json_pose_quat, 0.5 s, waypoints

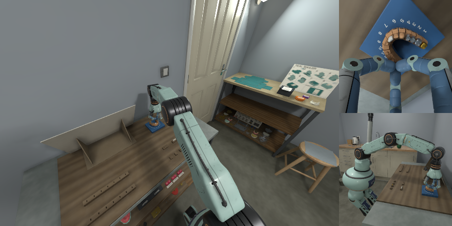R 621 -200 65, -1 0 -100, 99 14 -1, 3, tips 0 -9 132, 8 5 133, -9 5 132. Base. Camera 41 154 650, 60 -51 -61, -64 -77 0
{"arm": {"position": [0.621, -0.200, 0.065], "rotation": [0.004, -0.655, -0.756, 0.002], "gripper": 0.003, "thumb": [0.000, -0.009, 0.132], "index": [0.008, 0.005, 0.133], "middle": [-0.009, 0.005, 0.132]}, "base": [0.000, 0.000, 0.000]}

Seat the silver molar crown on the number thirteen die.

{"arm": {"position": [0.621, -0.200, 0.064], "gripper": 0.011, "thumb": [0.000, -0.013, 0.132], "index": [0.012, 0.007, 0.133], "middle": [-0.013, 0.007, 0.133]}}
